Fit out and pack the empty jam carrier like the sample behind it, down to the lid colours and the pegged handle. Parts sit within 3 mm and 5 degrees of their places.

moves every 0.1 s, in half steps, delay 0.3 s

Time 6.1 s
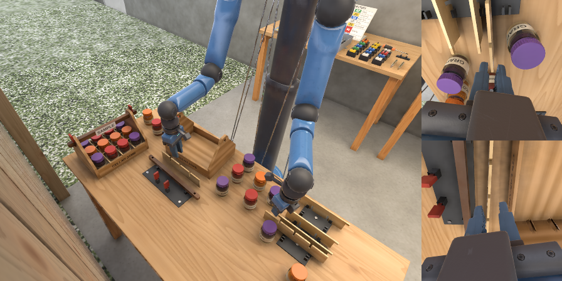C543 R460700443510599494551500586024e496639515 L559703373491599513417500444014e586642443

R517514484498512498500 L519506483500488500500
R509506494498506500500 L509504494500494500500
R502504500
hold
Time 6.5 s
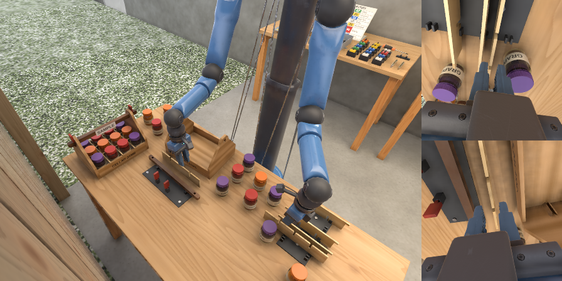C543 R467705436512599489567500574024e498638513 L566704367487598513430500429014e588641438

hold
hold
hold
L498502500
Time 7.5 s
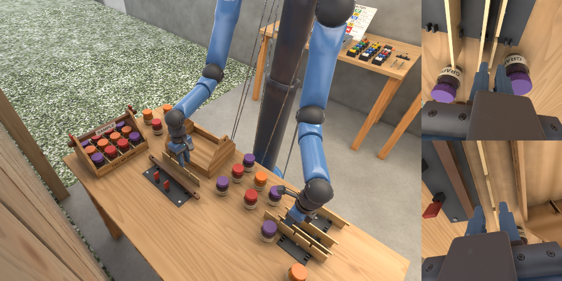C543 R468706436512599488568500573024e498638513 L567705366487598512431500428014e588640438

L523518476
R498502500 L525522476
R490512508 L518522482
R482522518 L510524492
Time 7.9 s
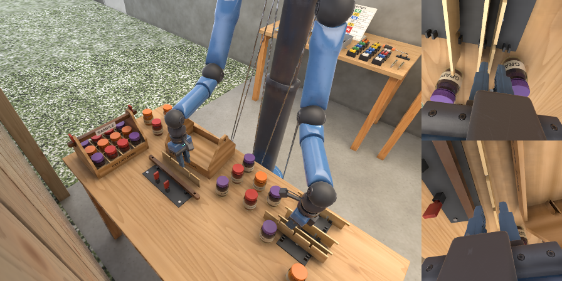C543 R467706436512599488568500573024e498638513 L569706364487598512431500428014e589639436

R475534526500500498500 L505524497
R474542528 L502524500
R480544521 L500524502
R490540510 L500524500
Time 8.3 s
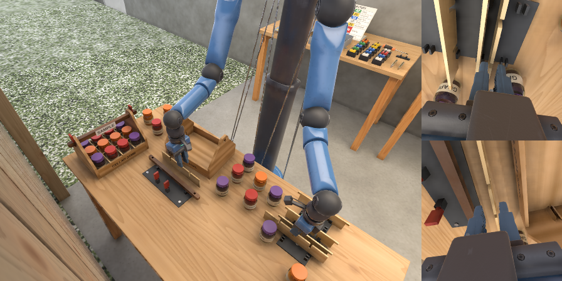C543 R465709438512599488568500573024e497638513 L573711360487598512431500428014e590637431

R497530503 L500522498
R500520498 L500518500
R500510498 L500510500
R500504500 L500504500
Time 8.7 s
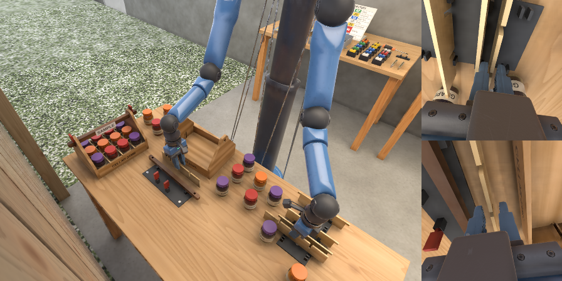C543 R461718442513598488568500573024e495638514 L573716360487598512431500428014e589636429

hold
R500502502500500500476 L500502502500500500487
hold
hold
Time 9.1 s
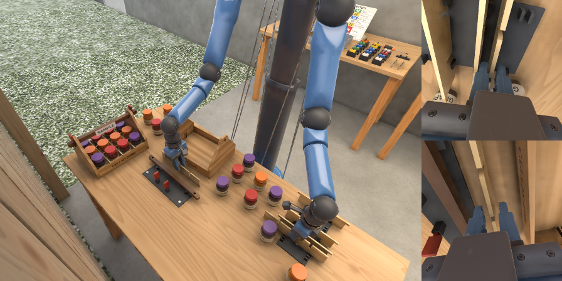C543 R461719442513598488568500573024e495638513 L573718360487598512431500428014e589636428

hold
hold
hold
R500498500
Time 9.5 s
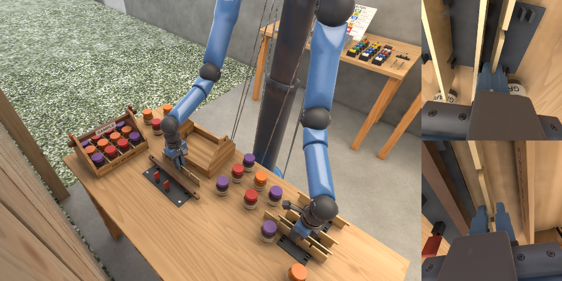C543 R461719442513598488568500573008e495638513 L573718360487598512431500428004e589636429

R500484500
R500466500
R505448503500502500500
R512436506500504498500
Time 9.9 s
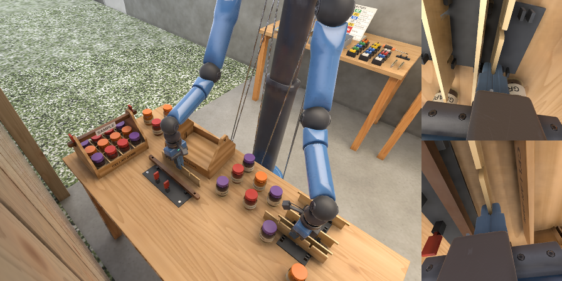C543 R461719442513598488568500573004e495638513 L573718360487598512431500428004e589636429

R524436517497510497500
R535444529495520495500
R540462542497530495500
R541478554499534496500
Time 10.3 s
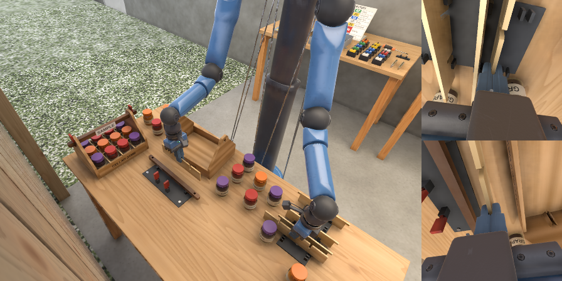C543 R463706443513598487570500571004e497640517 L573718360487598512431500428004e589636429

R539492563500536500500
R540500569502536502500
R548506577504530499500
R554510584504518501500
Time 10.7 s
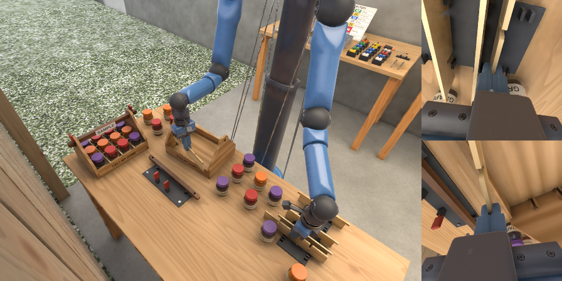C543 R471698453512598481584500554004e506645529 L573718360487598512431500428004e589636429

R553512580504498501500
R548510567504480501500
R534508544502478502500
R520506524502486500500
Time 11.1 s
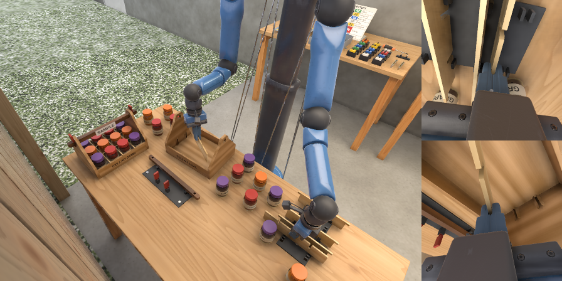C543 R482699471507598482593500538004e517647548 L573718360487598512431500428004e589636429

R508504510502492500500
hold
hold
hold
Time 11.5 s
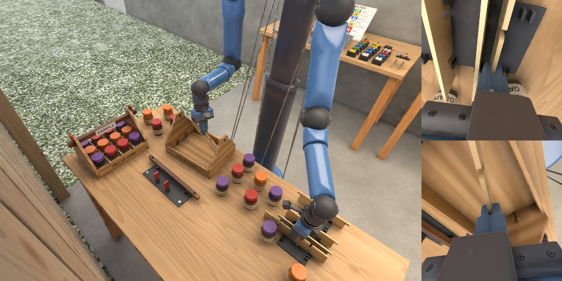C543 R489700479509598485587500549004e523647558 L573718360487598512431500428004e589636429

R500504500500492500500
R500508500500482500500
R500508500500474500500
R500508502500468500500
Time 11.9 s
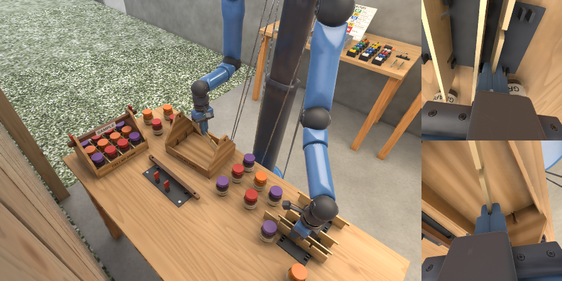C543 R489700479509599485586500551004e523647558 L573718360487598512431500428004e589636429

R500510502500466498500
R500510502498468498500
R500510500498476500500
R500512500500486502500
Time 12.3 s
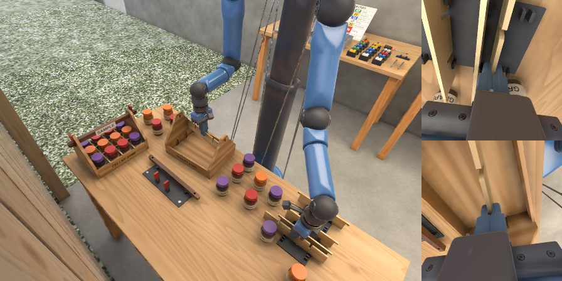C543 R489702480512599488573500568004e522647556 L573718360487598512431500428004e589636429

R500514500
R500518500
R500522500
R500522502
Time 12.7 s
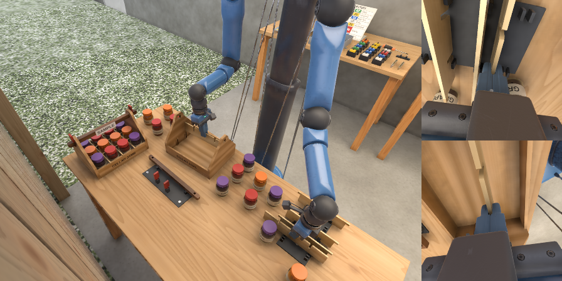C543 R489704480514598489562500579004e522647555 L573718360487598512431500428004e589636429

R500526500
R500530500
R500534500
R500534500
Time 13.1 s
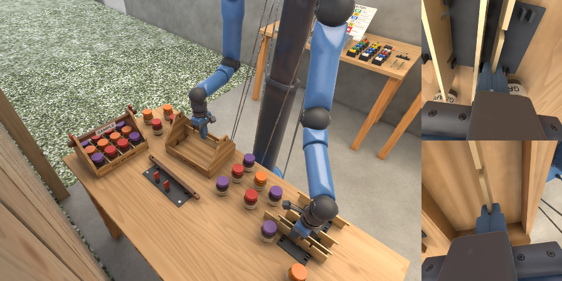C543 R489708480514598489562500579004e522647555 L573718360487598512431500428004e589636429

R500530500
R500524500
R500514500
R500506500
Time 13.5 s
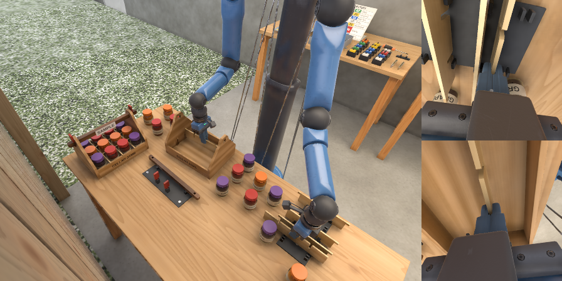C543 R489715480514598489562500579004e521647554 L573718360487598512431500428004e589636429

R500502500500500500500
hold
R500504500500500500514
hold
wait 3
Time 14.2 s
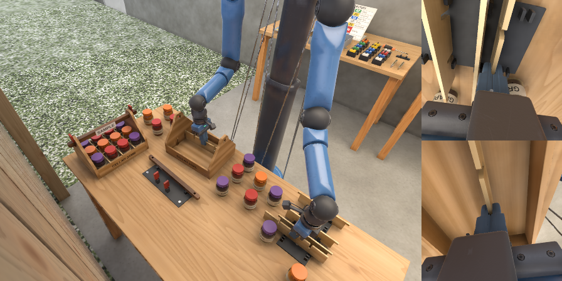C543 R489717480514598489561500579004e521647554 L573718360487598512431500428004e589636429

hold
R500498502 L500500500
R500484502 L500486500
R500468502 L500468500
